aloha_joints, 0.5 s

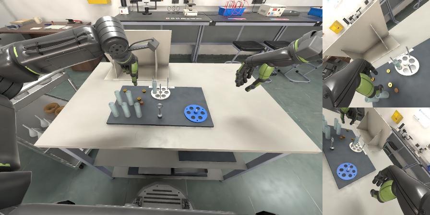R joints 85 69 -52 113 93 -86 14, 438 -278 1029, 1 0 -100, 86 51 0, 16, tips 15 31 124, 22 62 125, 4 62 125, -13 62 121, -28 65 109. L joints 104 38 -86 106 69 -88 73, 519 131 987, 0 -1 -100, -99 -11 0, 20, tips 15 -22 124, 15 -71 125, 7 -43 74, -10 -40 66, -22 -40 59. Torso joints 307. Base. Head 2 48. Camera 101 2 1274, 67 3 -74, 4 -100 0
[1.824, 0.671, -1.502, 1.856, 1.203, -1.541, 1.280, 0.21, 0.015, -0.022, 0.124, 0.015, -0.071, 0.125, 0.007, -0.043, 0.074, -0.010, -0.040, 0.066, -0.022, -0.040, 0.059, 1.487, 1.202, -0.899, 1.966, 1.618, -1.496, 0.241, 0.17, 0.015, 0.031, 0.124, 0.022, 0.062, 0.125, 0.004, 0.062, 0.125, -0.013, 0.062, 0.121, -0.028, 0.065, 0.109, 0.307, 0.000, 0.000, 0.000, 0.041, 0.838]

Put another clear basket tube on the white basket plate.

[1.839, 0.690, -1.556, 1.949, 1.184, -1.770, 1.674, 0.20, 0.015, -0.022, 0.124, 0.015, -0.070, 0.125, 0.007, -0.043, 0.074, -0.010, -0.040, 0.066, -0.022, -0.040, 0.059, 1.483, 1.204, -0.900, 1.968, 1.617, -1.493, 0.240, 0.17, 0.015, 0.030, 0.124, 0.022, 0.062, 0.125, 0.004, 0.063, 0.125, -0.013, 0.062, 0.121, -0.028, 0.065, 0.109, 0.308, 0.000, 0.000, 0.000, 0.040, 0.838]
